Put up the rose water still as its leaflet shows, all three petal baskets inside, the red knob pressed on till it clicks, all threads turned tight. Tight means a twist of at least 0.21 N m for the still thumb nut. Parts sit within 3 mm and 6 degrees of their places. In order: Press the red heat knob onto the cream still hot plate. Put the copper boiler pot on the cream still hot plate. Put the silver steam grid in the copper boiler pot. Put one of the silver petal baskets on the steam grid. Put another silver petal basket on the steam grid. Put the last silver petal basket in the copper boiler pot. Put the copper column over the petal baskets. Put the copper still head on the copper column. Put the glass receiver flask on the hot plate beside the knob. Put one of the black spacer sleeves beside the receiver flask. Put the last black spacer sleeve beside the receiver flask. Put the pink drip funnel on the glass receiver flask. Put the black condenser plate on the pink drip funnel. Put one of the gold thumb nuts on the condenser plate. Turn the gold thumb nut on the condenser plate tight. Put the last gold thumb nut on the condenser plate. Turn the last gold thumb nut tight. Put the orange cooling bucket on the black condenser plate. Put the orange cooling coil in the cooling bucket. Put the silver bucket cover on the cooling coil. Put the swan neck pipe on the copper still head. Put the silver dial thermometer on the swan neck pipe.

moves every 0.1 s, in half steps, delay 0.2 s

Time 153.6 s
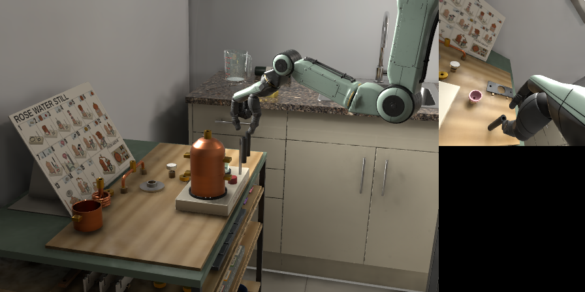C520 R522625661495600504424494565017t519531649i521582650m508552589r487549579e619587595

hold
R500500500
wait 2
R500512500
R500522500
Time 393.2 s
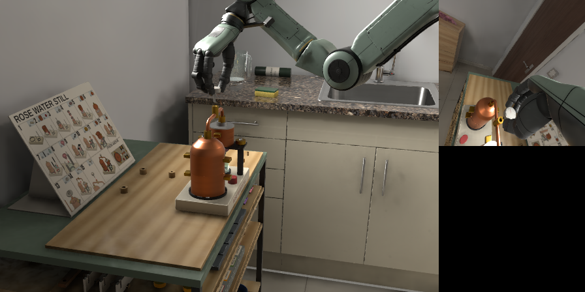C520 R497578600497600498424496435023t519534649i531577650m508577649r486552567e580561577

R503492497
R501500497
R499508498
R500508500
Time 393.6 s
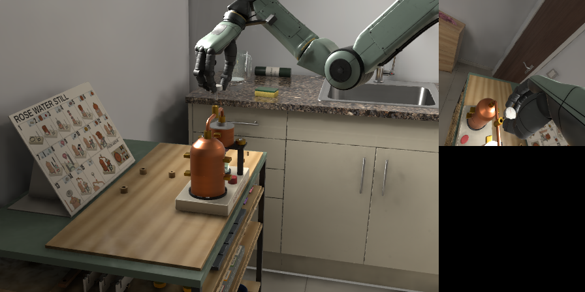C520 R499577600496600498424496435023t519534649i531577650m508577649r486552567e580560577

R502504499
Ri498491498m501496499
hold
hold
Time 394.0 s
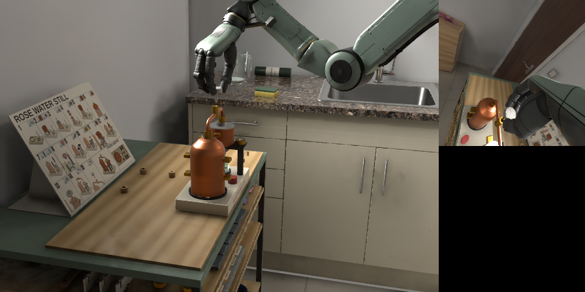C520 R499578600496600498424496435023t519534649i531577650m508577649r486552567e580561577

R498502501
R498504501499502498500
R498504501
R496506502499502498500
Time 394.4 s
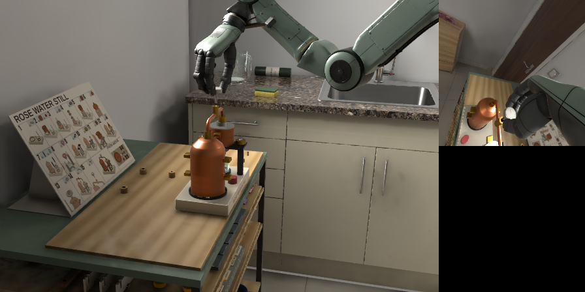C520 R498579600497600498424496435023t519534649i531577650m509578650r486552567e580561577

R496506502501504497500
R496506502501504497500
R498506501
R500506500
